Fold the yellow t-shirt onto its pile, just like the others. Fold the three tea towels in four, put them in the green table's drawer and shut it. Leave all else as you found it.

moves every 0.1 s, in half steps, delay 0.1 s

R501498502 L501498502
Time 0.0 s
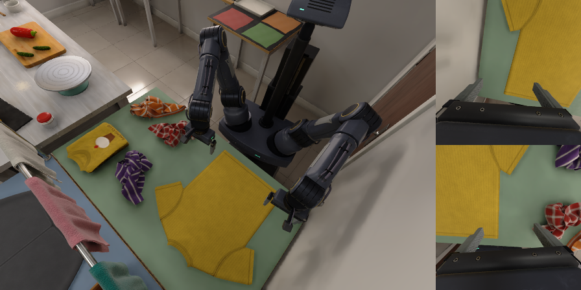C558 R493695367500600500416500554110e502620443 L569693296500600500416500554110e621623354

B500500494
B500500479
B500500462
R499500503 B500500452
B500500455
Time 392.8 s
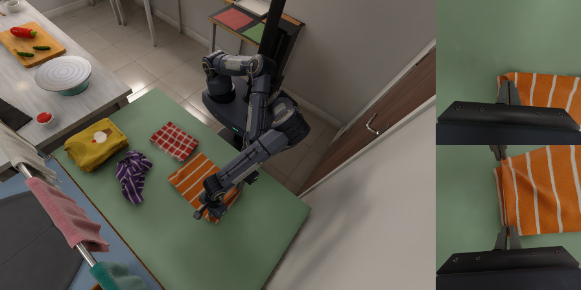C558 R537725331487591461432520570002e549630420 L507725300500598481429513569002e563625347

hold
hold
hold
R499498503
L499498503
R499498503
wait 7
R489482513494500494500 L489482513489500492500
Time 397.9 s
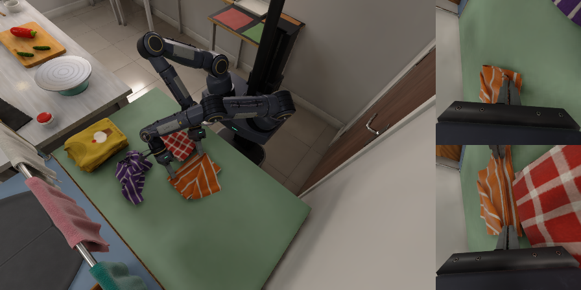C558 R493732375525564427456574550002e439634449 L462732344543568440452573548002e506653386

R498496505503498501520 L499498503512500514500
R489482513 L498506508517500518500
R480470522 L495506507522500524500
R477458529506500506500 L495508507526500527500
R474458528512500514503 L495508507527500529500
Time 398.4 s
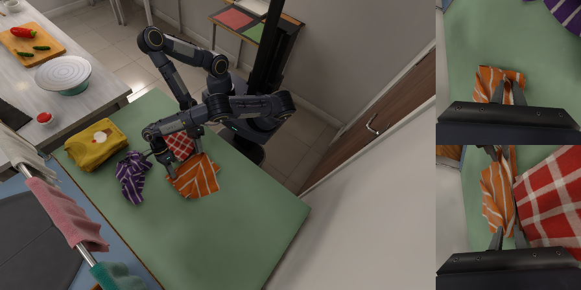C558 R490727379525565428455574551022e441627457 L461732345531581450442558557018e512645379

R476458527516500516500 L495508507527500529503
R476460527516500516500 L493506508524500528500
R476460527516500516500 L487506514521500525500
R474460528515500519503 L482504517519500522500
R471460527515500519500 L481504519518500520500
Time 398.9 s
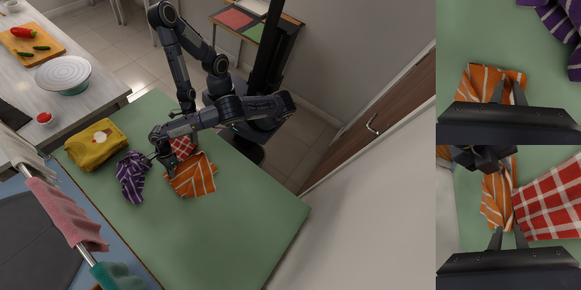C558 R483717386515576437445559559028e459606465 L458733348511594467431531566020e520638370

R470464525516500516500 L479502520517500518500
R468468520515498515500 L479502520516500516500
R464470517514494517500 L482496517516500516504
R458472516514494517500 L498468505512500514500
R458472516514494517504 L519440494507500510500e546462475
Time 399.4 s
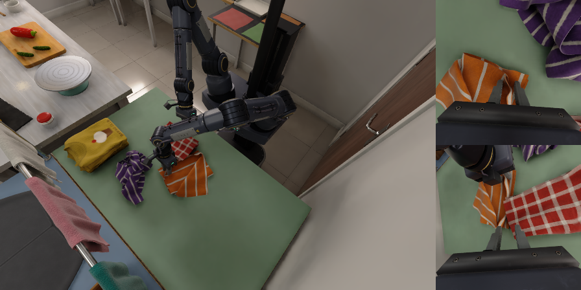C558 R474708392504585448436542564028e475596471 L453733352497598480428512569024e524636365

R456474515514494517500 L538432486505498504500
R456476515514494517505 L553446480505494502503
R456476515514494517500 L565466476507490501500
R456474515514494517506 L575480475507488501500
R458474514514494517500 L583488473506486499500
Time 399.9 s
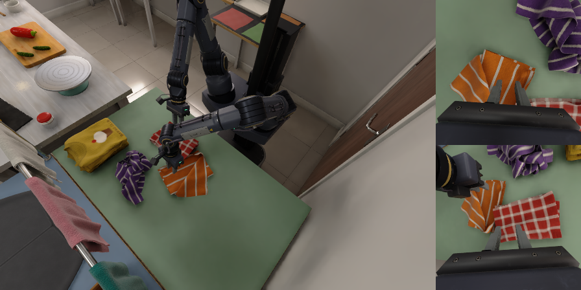C558 R463702395494591459427524564034e481594474 L465720348494599485425505565027e539625360

R460476515513496516500 L583492473508486498500
R475484509508498511500 L583494473508486498500
L585494472509486500503
L585492472509486500500e566482483
L583492473508486498504e564484484
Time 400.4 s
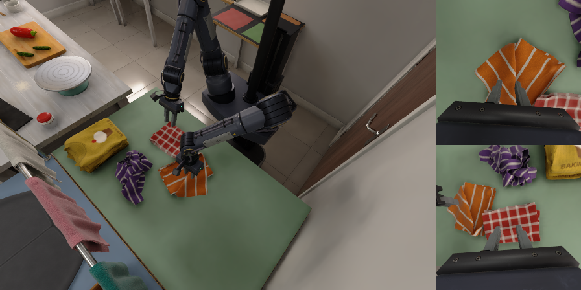C558 R456698397486593465424512564034e482593475 L486718340496600492417501556027e556618356

L583494473506486499500e562484489
L581498474506486499500
L577510479508486498500
L575524482509486500500
L570540487509486500500
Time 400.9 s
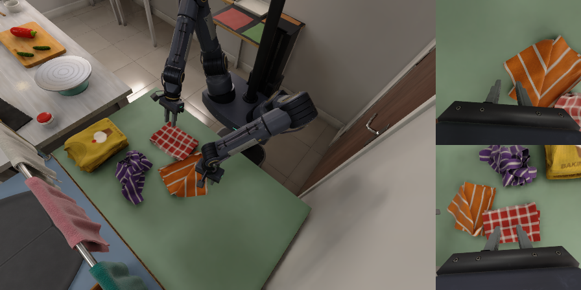C558 R456698397486593465424512564034e482593475 L506719334498600498411499545031e570615353

R501498502 L561546492509488500500
L539534497
L514512501
hold
hold
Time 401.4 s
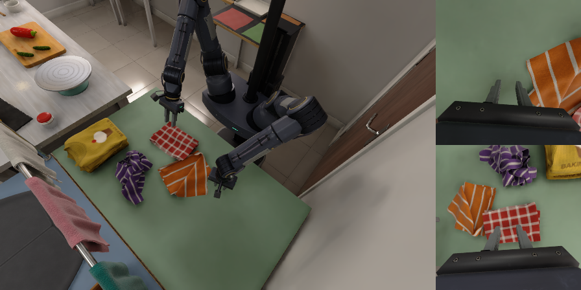C558 R456698397486593465424512564034e482593475 L517727332497600503408497539031e574616351

hold
hold
hold
R503500501
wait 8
L484502495500506500500
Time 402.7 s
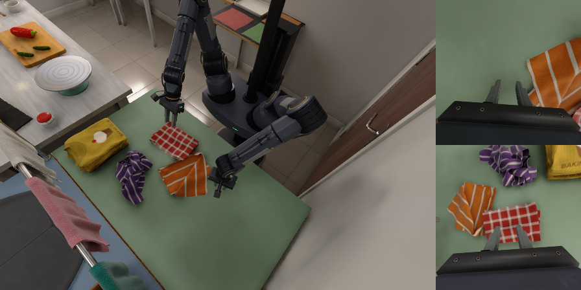C558 R456698397486593465424512564034e482593475 L517727332498600502408497539031e574616351

L466504491500512500500
R500500500 L456506490500516500500
L454504491498516501500
L457504492498516501500
L457506492498516501500
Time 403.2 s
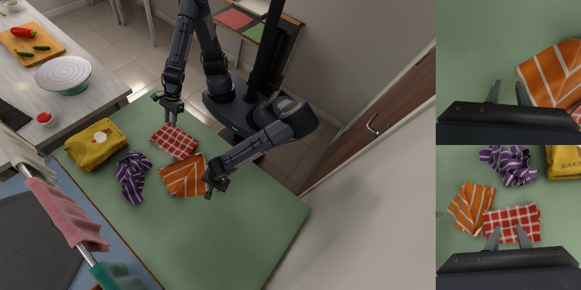C558 R456698397486593465424512564034e482593475 L507728330498600502413497549031e567622348

L464512492500514500500
L471520493500510500500
L482530496
L488536499499502503500e485530485
L496526502
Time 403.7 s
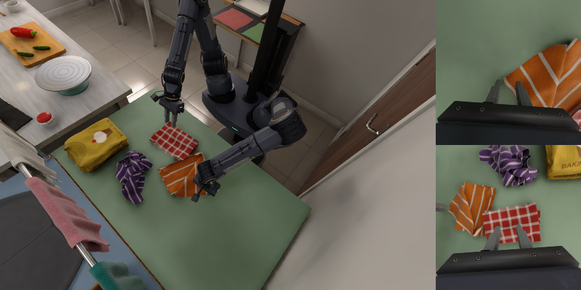C558 R456698397486593465424512564034e482593475 L500733328498600503418497557031e560628345

L501510502
L501504502500500500494
hold
hold
hold
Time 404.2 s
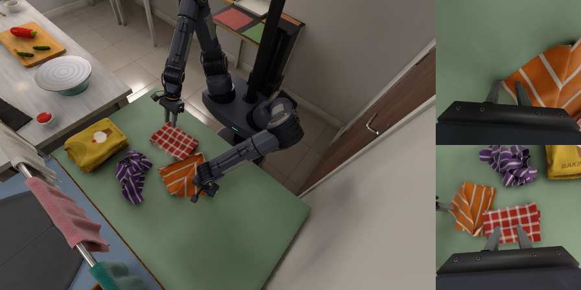C558 R456698397486593465424513564034e482593475 L499735328498600502418497557032e560629345

hold
hold
L501504502500500500494
hold
L501504502500500500497
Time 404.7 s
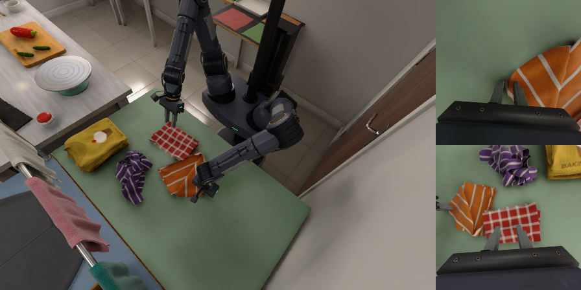C558 R456698397486593465424512564034e482593475 L499735328498600502418497557020e560629345

hold
L501504502501500502496
hold
hold
hold
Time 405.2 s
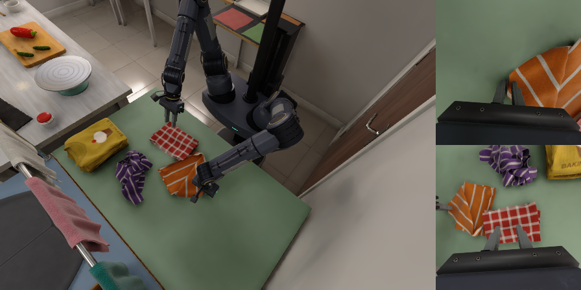C558 R456698397486593465424513564034e482593475 L499735328497600502418496557013e560629345

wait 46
L501504502500500500495
hold
hold
hold
L504502503500500500495
hold
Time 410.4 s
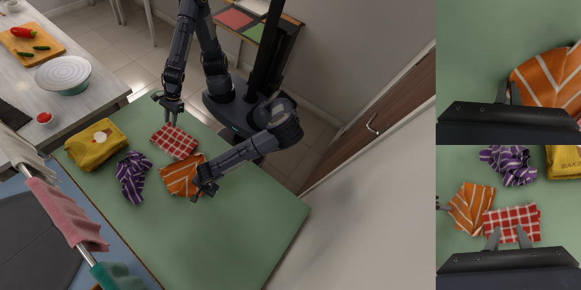C558 R456698397486593465424513564034e482593475 L499735328497600502418496557002e560629345

hold
hold
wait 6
R487498518 L498482505493498492500
R472496533 L493462508488498486500
R463494545502500499500 L485446510484498484500
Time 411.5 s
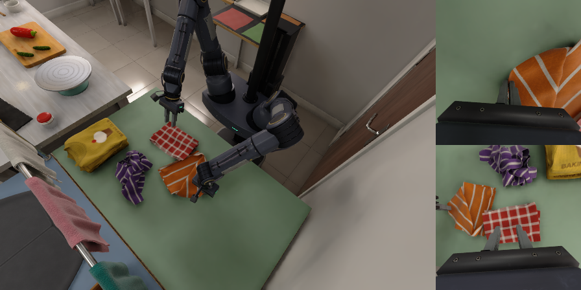C558 R454698399486593465424512564034e482594478 L499733328500600499418500557002e558626348

R463494545 L483448511486498483500
R464496542 L480452513484498484500
R464496542 L475456516482498484500
R464496542 L470462521482498484500
R464496542502500499500 L467466523482498484500
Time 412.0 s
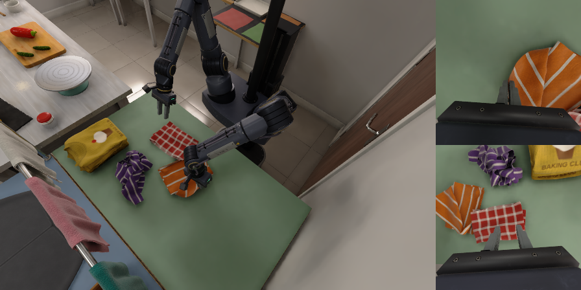C558 R444697411487593466424512564034e481594485 L492720332516598485418522554002e548622357

R463496541 L465470524483498486500
R464496542 L462472523483498489500
R466496541 L461478524484498491500
R466496541503500501500 L457484526484498491500
R465496540 L457490526485498492500
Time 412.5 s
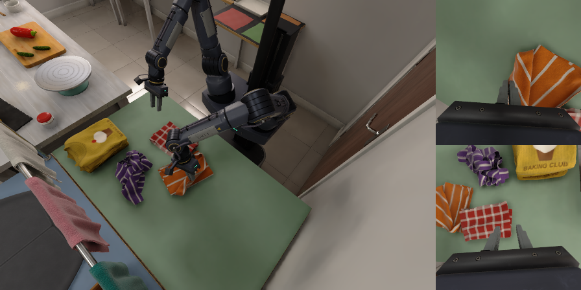C558 R434696421487593467424512564034e481594489 L482714338526592471421538548002e535623366

R466496541 L456492524485498492500e450526529
R464494542 L454494525485498492500
R468494538502500499500 L456498524485498494500
R479498525 L454506525486498499500
R494498510 L455510522488500502500
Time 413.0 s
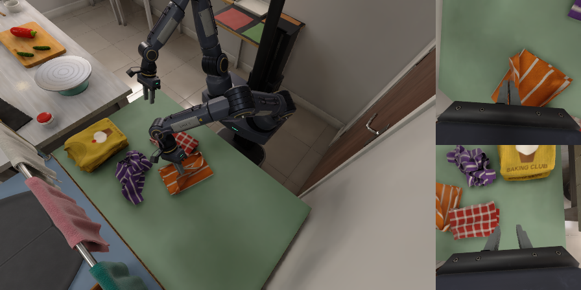C558 R426695430488594468424512564034e481595491 L471713344532587461422547541002e522630374

L454516520488500504500
L456516519488500504500
L454518520488500504500
L455520522488500504500
L459526520491500505500
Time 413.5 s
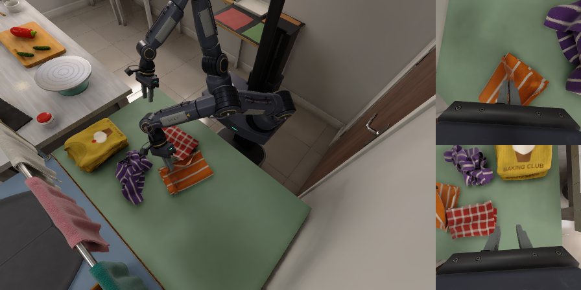C558 R425696431488594468424512564034e481595491 L458718349530583453421549536002e512639383

L461530521
L469534519
L476540518
L487546514
L494546510
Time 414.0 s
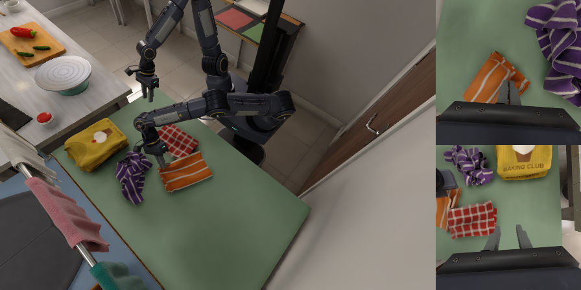C558 R425696430488594468424512564034e481595491 L449728354528582450420549535002e506651388

L500530504
hold
hold
hold
hold
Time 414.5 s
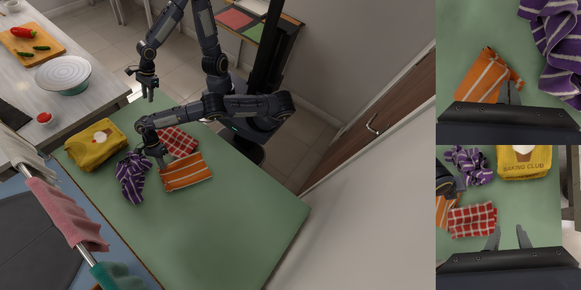C558 R425696430488594468424512564034e481595491 L449732354528582450420548535002e505654388

hold
hold
L504500500
R504498498 L506500499
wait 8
L501498502500500500510
L501496502500500500514
L499496503
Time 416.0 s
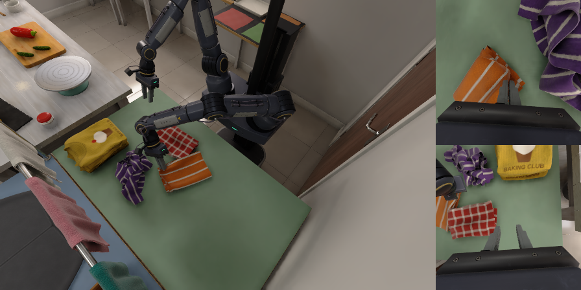C558 R425696430488594468424512564034e481595491 L449732354528582450420549535002e505654388

L499494503500500500519
L495482507501502502500
L491468509505506504500
L495454503509510509500
R506498499 L505454493513514511504e534440461
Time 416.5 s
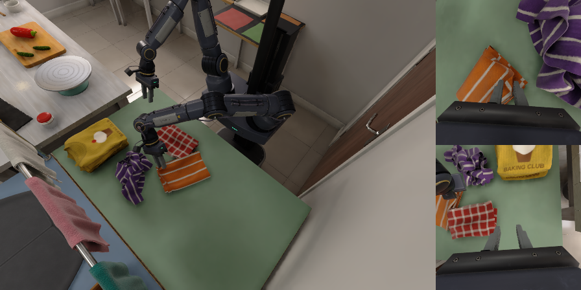C558 R425696430488594468424512564034e481595491 L447727356525584451420546538021e507649388

R524500485499502503500 L514458483517516514500e543434449
R542504468499504503500 L518462479518516513500
R552506461499506503500 L522470477517518511500
R552508461 L521484475516518509500
R553508460499506503500 L521492472517520507500
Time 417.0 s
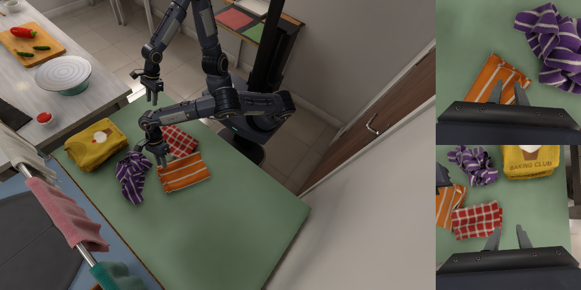C558 R433697424485594468426511566034e482594491 L451718351510592461423532555025e519634376

R553508460499506503500 L523500471518520504503
R553508460499506503500 L525506471517520502500
R552508461 L525508471515520503504
R552508461500504500500 L525508471516520505500
R552506461498506501500 L525508471518522504500
